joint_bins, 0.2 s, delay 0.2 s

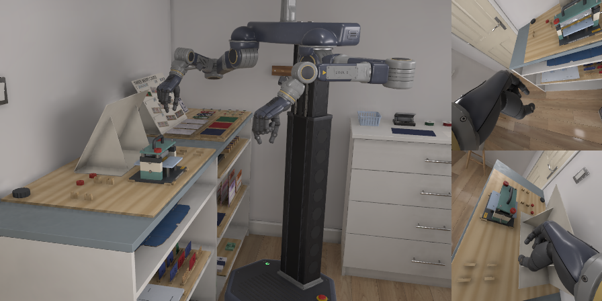R joints 95 74 -82 123 77 -69 6, 387 -300 213, -1 0 -100, 94 34 -1, 17, tips 15 25 124, 15 69 125, 6 43 74, -10 40 66, -22 39 60. L joints 96 88 -91 124 82 -54 9, 386 298 210, 0 1 -100, -94 34 0, 12, tips 15 -28 124, 15 -66 126, 6 -44 74, -10 -40 66, -22 -39 59. Torso joints 654. Base. Camera 1317 1360 569, -57 -78 -27, -81 59 1

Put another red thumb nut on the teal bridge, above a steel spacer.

129 128 128 128 128 128 127 44 128 128 128 128 128 128 128 128 128 128 128 128 128 128 128 128 128 128 128 128 128 129 33 128 128 128 128 128 128 128 128 128 128 128 128 128 128 128 128 132 141 115
